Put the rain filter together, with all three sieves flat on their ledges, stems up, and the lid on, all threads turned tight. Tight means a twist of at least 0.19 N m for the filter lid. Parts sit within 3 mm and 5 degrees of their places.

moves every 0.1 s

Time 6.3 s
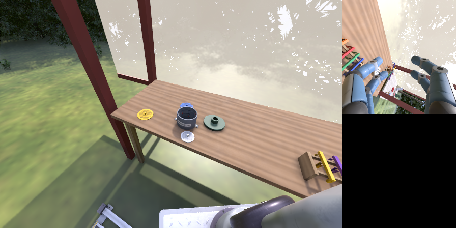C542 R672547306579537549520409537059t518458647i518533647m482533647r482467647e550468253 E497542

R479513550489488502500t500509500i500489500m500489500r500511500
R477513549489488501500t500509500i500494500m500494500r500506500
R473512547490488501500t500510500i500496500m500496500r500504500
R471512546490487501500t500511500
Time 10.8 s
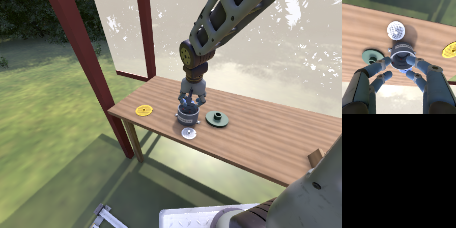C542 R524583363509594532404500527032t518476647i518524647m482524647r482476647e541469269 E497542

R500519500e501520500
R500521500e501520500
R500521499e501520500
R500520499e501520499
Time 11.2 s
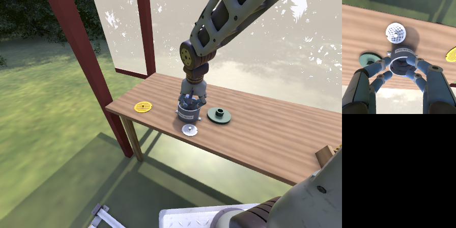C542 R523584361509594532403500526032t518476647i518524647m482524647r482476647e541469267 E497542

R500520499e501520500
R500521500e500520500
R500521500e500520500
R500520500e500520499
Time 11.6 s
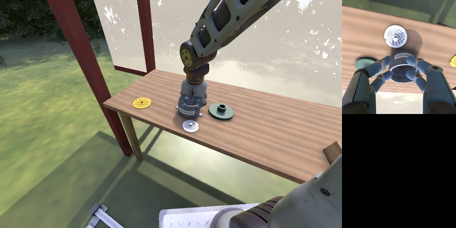C542 R523583359509594532404500528032t518476647i518524647m482524647r482476647e539468265 E497542

R499520499e500520499
R499520499e500520499
R500520500e500520499
R501521500e500521500
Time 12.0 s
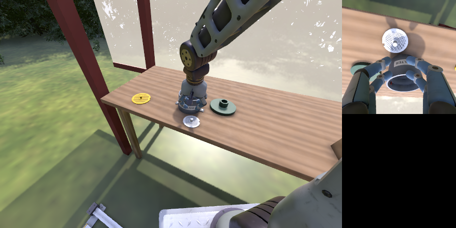C541 R521585359509594532404500527032t518476647i518524647m482524647r482476647e539470266 E497542

R500519500e501521498
R500514500e501520495
R500507500e501513496
hold
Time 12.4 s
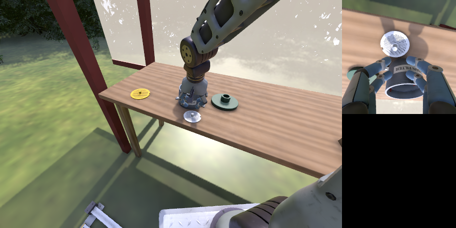C542 R523581359509594532404500527032t518476647i518524647m482524647r482476647e541470265 E497542

hold
hold
hold
R500501500
R501504499t500503500i500498500m500498500r500502500
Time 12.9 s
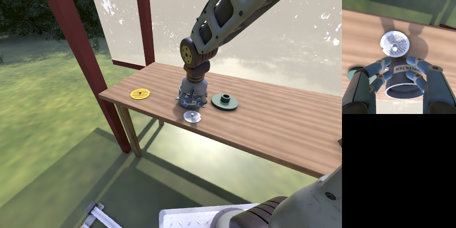C542 R523582359509594532404500527032t518476647i518524647m482524647r482476647e541470265 E497542

R503512497t500504499i500495499m500495499r500505499
R505518495t500501500i500499500m500499500r500501500
R504519496t500502499i500497499m500497499r500503499
R503517497t500500501i500501500m500500501r500499500
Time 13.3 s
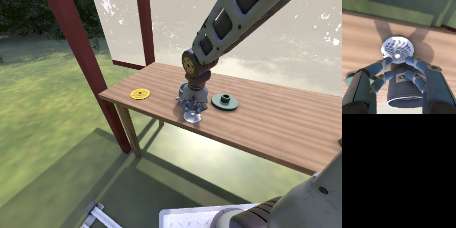C542 R524588358509594532404500527027t518478646i518521646m482521646r482479646e540470267 E497542

R502515498
R501511499i500501501r500499501
R500506500
hold
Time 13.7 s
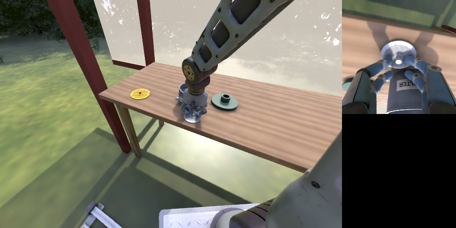C542 R525592357509594532404500527027t518479647i518522647m482521647r482478647e539471270 E497542

Rt500502500i500499500m500498500r500501500
Rt500506500i500496500m500494500r500505500
Ri500492500r500508500
Rt500506500i500495500m500494500r500506500
Rt500506500i500495500m500494500r500506500
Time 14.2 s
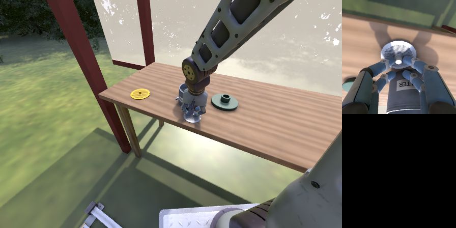C542 R525592357509594532404500527015t518485647i518516647m482515647r482485647e539471270 E497542

Ri500495500r500505500
Rt500505498i500492497m500492497r500508497
Rt500509496i500485494m500486494r500514494
R500500500t500511495i500484493m500486493r500514493
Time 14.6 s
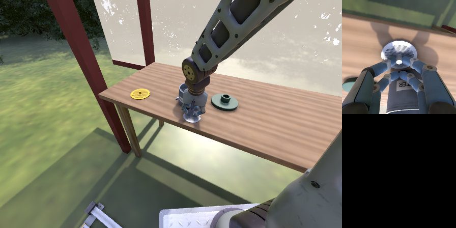C542 R525593357509594532404500527009t518488647i518514646m482507645r482493645e539471270 E497542

R500491500t500507497i500489496m500494497r500505498
R500479500t500505498i500492497m500498499r500502499
R500475500
R500479500
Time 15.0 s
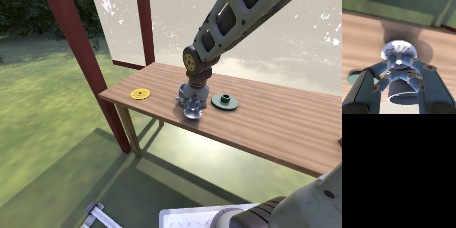C542 R525586357509594532404500527009t518488647i518513646m482506644r482493644e541470265 E497542

R500488500
hold
hold
R500488501500492500500
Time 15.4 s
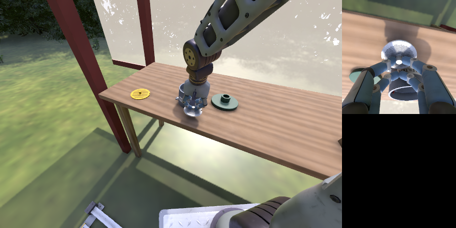C542 R525583357509594532404500527009t518488647i518513646m482506644r482493644e541469263 E497542

R499476501500484500500
R499470501500481500500
R498471502500481500500
R499472503500481500500
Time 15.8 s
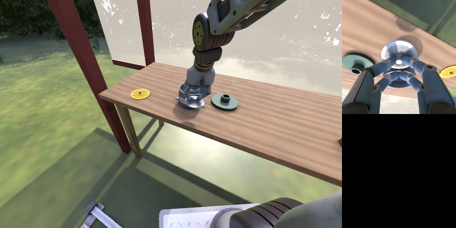C542 R524570358499594533400500498009t518488647i518513646m482506644r482493644e544469256 E497542

R499474505500481499500
R499479509500481499500
R499484513500481500500
R499489518500480500500
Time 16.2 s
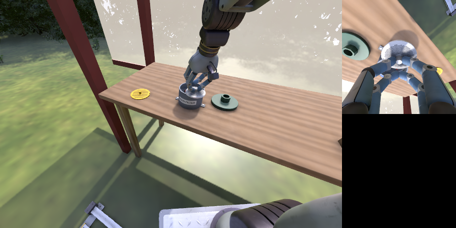C542 R523561362490594532405500470009t518488647i518513646m482506644r482493644e544469255 E497542

R499493522500480500500
R499497526500481500500
R499499528500481499500
R499500528500481499500
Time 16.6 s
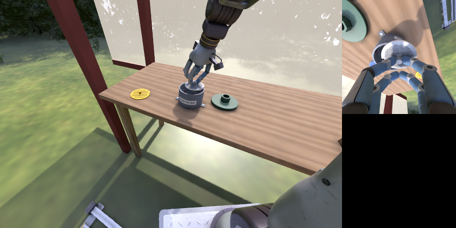C542 R522560372483595528416501446009t518488647i518513646m482506644r482493644e543470266 E497542

R499501528501481500500
R500503526501481500500
R500506523500482500500
R499514517500486500500
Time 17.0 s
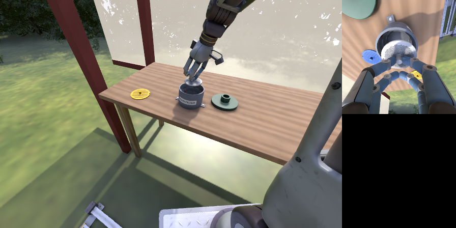C542 R522562384475595521436501423009t518488647i518513646m482506644r482493644e543473280 E497542

R500523510501492500500
R500526504501496500500
R500525501500498500500
R500515500500499500500
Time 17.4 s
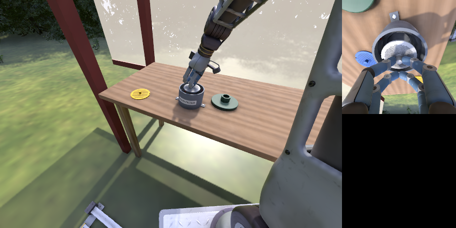C542 R522572386474594520441501419009t518488647i518513646m482506644r482493644e543475286 E497542

R500505500
hold
hold
R500506499
R500511499
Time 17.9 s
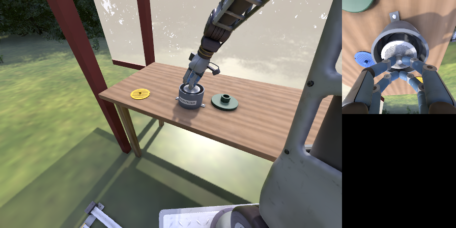C542 R522573386474594520441501419009t518488647i518513646m482506644r482493644e543475287 E497542

R499514499499500500500
R499514500
R500513500
R500511500
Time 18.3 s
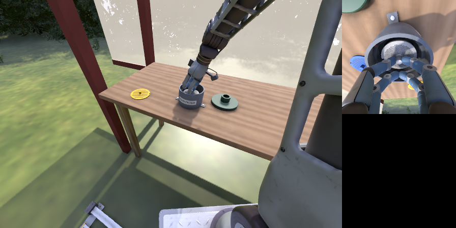C542 R521579385474595520441500419009t518488647i518513646m482506644r482493644e543476290 E497542

R500507500
R500503500
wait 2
R500500500
R500501500
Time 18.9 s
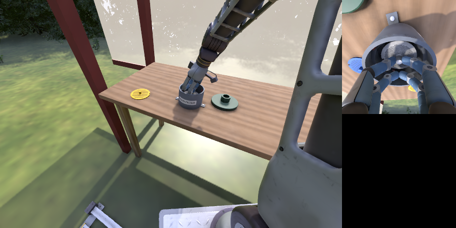C542 R521581385474595520441500419009t518488647i518513646m482506644r482493644e543477291 E497542

R500504500
R500506500
R500508500
R500510500
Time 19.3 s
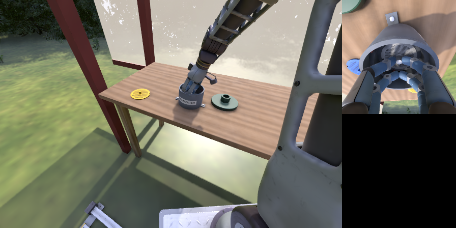C542 R521583385474595520441500419009t518488647i518513646m482506644r482493644e543477292 E497542

R500511500
R500510500
R500507500
hold
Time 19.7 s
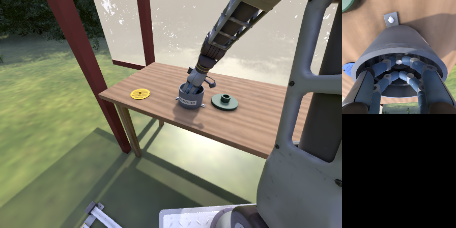C542 R521587385474594520441500419009t518488647i518513646m482506644r482493644e543478294 E497542

Rt500506497m500497498r500503499
Rt500508497i500490496m500495498r500505498
Rt500506497i500491497
Rt500502499i500497499m500498499r500501499
Rt500499500i500501500m500501500r500499500
hold
Rt500499500i500501500m500501500r500499500
Rt500499500i500502500m500502500r500498500
Rt500496500i500504500m500503500r500497500
Rt500495500i500506500m500504500r500496500
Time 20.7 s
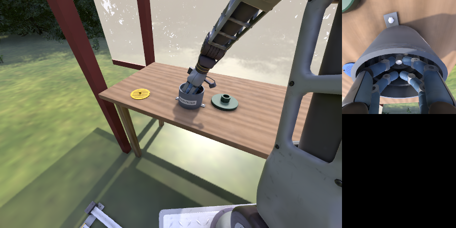C542 R521588385474595520441500419014t518485646i518516646m482509644r482490644e543478294 E497542

Rt500494500
Rt500495501i500506501
Rt500495501i500507501
Rt500494501i500508502
Ri500509502m500502501r500499501
Rt500493501r500498501
Ri500510502
R500497500i500511502
R500482500501501500500t500492502m500502501
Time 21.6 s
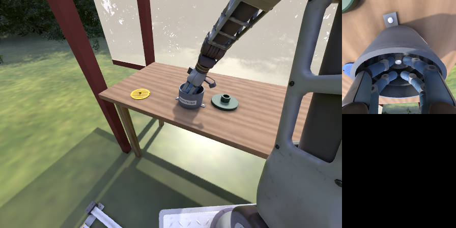C542 R521587385474595519441500419016t518484646i518516646m482511644r482488644e543478293 E497542

R501465501501503500500i500511502m500503501
R502455503500504500500i500510501m500501500
R501458506500505500500t500500499i500500499m500505501r500496501
R501470509500509500500t500499499i500500499m500509501r500491501
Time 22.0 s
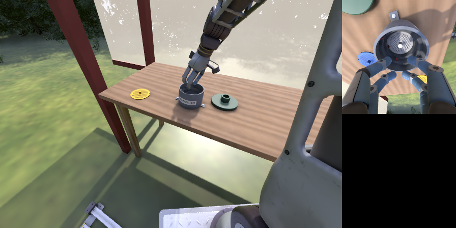C542 R522569387476594522435501424032t518477647i518526647m482515645r482485645e543475287 E497542

R502484512500513501500i500498499m500510501r500491501
R503493516500517501500i500499500r500493501
R503495518501518501500
R503498519501518500500
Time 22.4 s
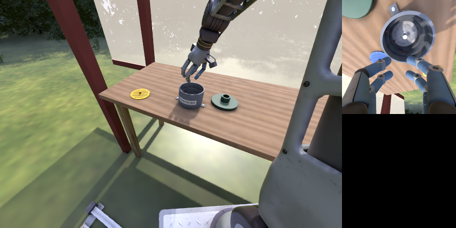C542 R523566394481594528418500442032t518476647i518524647m482523646r482477646e543476288 E497542

R503498520501519500500m500501500r500499500
R503499521501519500500r500499500
R503499521501519500500
R503500520500519501500
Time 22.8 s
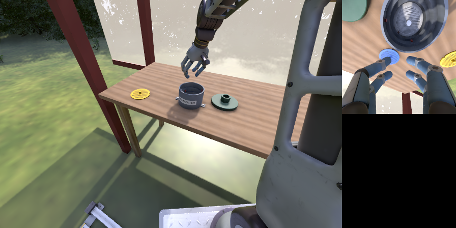C542 R525565403490594533405501468032t518476647i518524647m482524646r482476646e541478293 E497542

R503500519501519501500
R504501518501518500500
R503501517501518500500
R503503517501519500500
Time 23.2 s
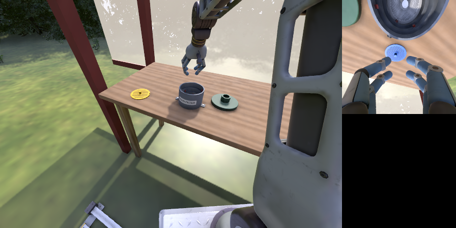C542 R527566411499594535400500495032t518476647i518524647m482524646r482476646e539481299 E497542

R503503517501519500500
R503506518501519500500
R503508519501519500500
R503511518500519500500
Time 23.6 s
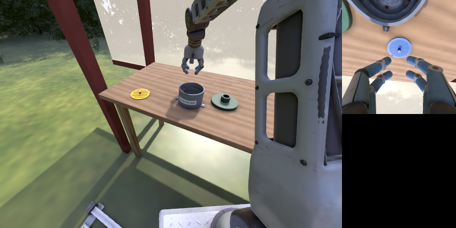C542 R528569419509593535403500524032t518476647i518524647m482524646r482476646e537485306 E497542

R503512516500518500500
R503514515501518500500
R502514514501519500500
R502515512501519500500
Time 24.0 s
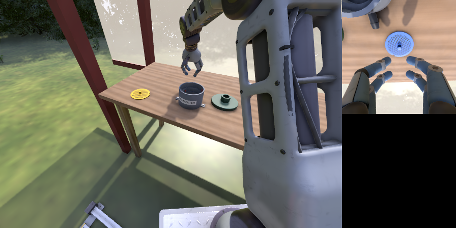C542 R530574426518593532413500550032t518476647i518524647m482524646r482476646e535491315 E497542

R502516510501517500500
R501520507501512499500
R500521504500506499500
R500513502500502500500
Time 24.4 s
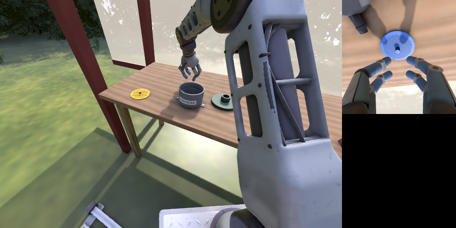C542 R530583428524593529422501562032t518476647i518524647m482524646r482476646e532497321 E497542

hold
hold
R500500500
R500502500t500502500i500498500m500499500r500501500
R502510500t500503499i500497499m500497499r500503499
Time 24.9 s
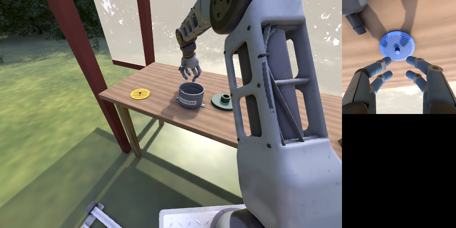C542 R530584428524593529422500562031t518477647i518524647m482523646r482477646e532497321 E497542

R504519500t500507498i500490498m500491498r500509498
R503522500t500501500i500499500m500499500r500501500
R501518499t500504499i500495499m500495499r500505499
R500510500t500498501i500503501m500503501r500497501
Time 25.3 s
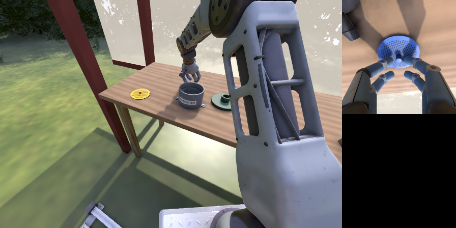C542 R531591428524593529422500562023t518480646i518519646m482519645r482481646e533499323 E497542

R500504500t500498501
hold
Rt500501501i500499501m500500501r500500501
Rt500505500i500495500m500496500r500505500
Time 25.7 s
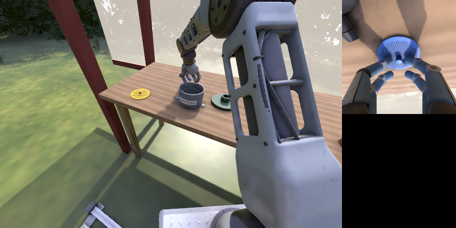C542 R532592428524593529422500562025t518479647i518521647m482521646r482479646e532499324 E497542

Rt500506500m500492500r500508500
Rt500506500i500494500m500495500r500505500
Rt500506500i500495500m500496500r500504500
Ri500495500m500496500r500504500
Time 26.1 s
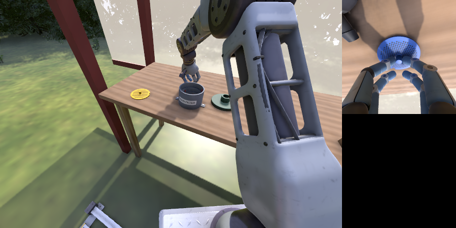C542 R532592428524593529422500562012t518487647i518514647m482514646r482486646e533499324 E497542

Rt500505498i500494498m500494498r500507498
Rt500508495i500488494m500488495r500512495
R500498500t500512494i500483492m500485493r500515493
R500488500t500509496i500487494m500491496r500508496
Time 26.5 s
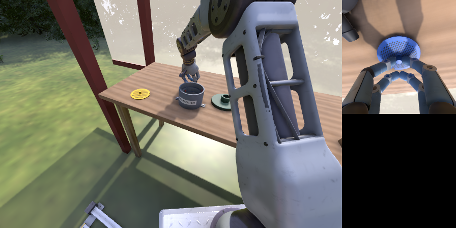C542 R531592428524593529422500562009t518488646i518513646m482506643r482494643e533499323 E497542

R500478500t500505498i500493497m500499500r500501500
R500476500
R500481500r500501500
R500489500
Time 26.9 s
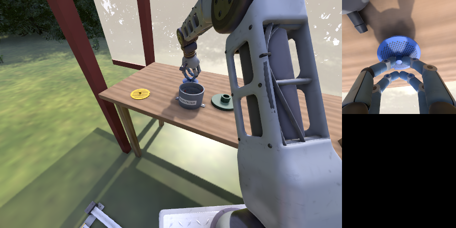C542 R531582428523593529422500562010t518488646i518513646m482507644r482493644e533497321 E497542

hold
R500500500
hold
R500498499500499500500
R499492496500492500500
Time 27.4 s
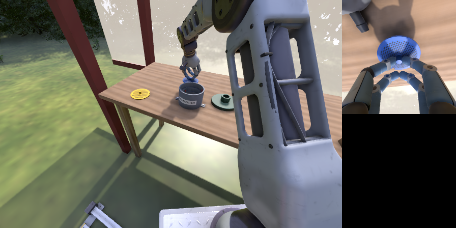C542 R531581428523593530420500560010t518488646i518513646m482507644r482493644e533497321 E497542

R498485492500485500500
R498482489500482500500
R498482488500481500500
R497482489500481500500
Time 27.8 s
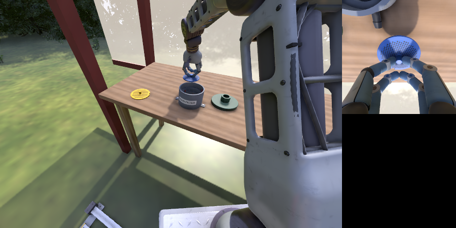C542 R530574423514593535407500537010t518488646i518513646m482507644r482493644e535490313 E497542

R497483488500481500500
R497485487500481500500
R497487486500481500500
R497489485499480500500
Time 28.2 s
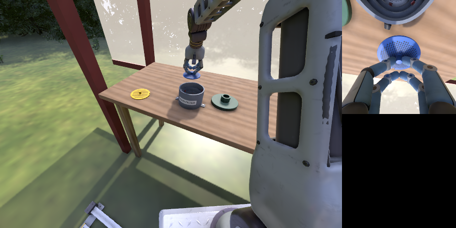C542 R529568419505592538401500513010t518488646i518513646m482507644r482493644e538484305 E497542

R497490484499480500500
R497491483500481500500
R497493482500481500500
R497495481499481500500
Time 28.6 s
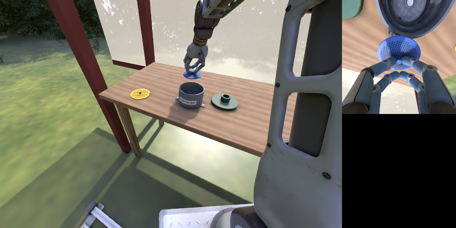C542 R527564410493593537402500480010t518488646i518513646m482507644r482493644e540480298 E497542

R496497480499481500500
R496497479500481501500
R496499479500481500500
R496499478500481500500
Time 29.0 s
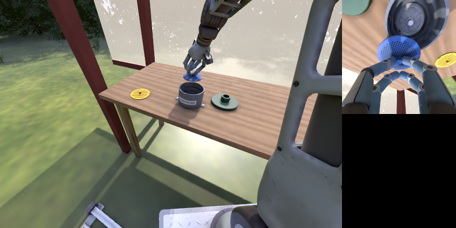C542 R524564401483593533412500453010t518488646i518513646m482507644r482493644e542477291 E497542

R496500478500480500500
R497500478499480500500
R497500478499481500500
R497501479500481500500
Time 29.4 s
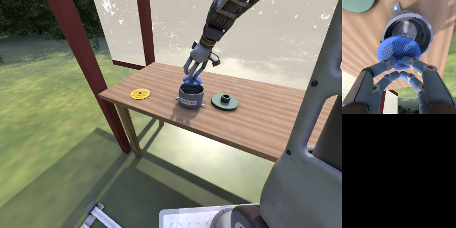C542 R523563391474593527429500430010t518488646i518513646m482507644r482493644e544475286 E497542

R497504481500482500500
R497510486499486500500
R499515491500492500500
R500512496500496500500
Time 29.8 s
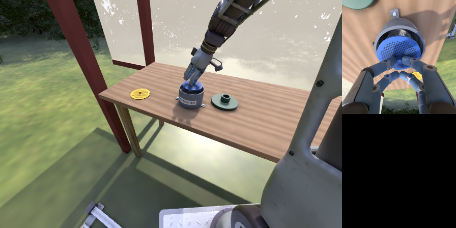C542 R522568385469593522442500418010t518488646i518513646m482507644r482493644e544474285 E497542

hold
hold
hold
R499507500
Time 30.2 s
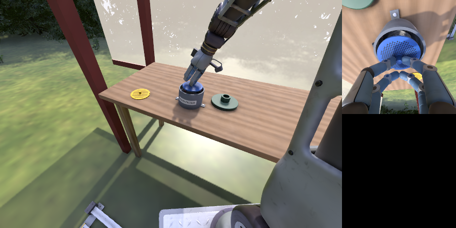C542 R522569385469593521443500418010t518488646i518513646m482507644r482493644e544475285 E497542

R498514500499501500500
R498517500
R499515500
R499510500
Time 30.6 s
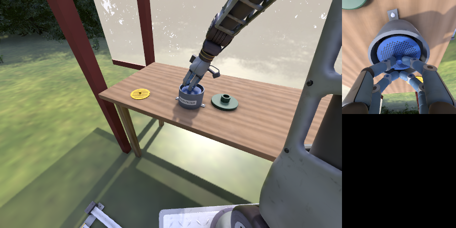C542 R521575385469593521442499418010t518488646i518513646m482507644r482493644e544476288 E497542

hold
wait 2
R501500500
R501501500500500499500
R500504500
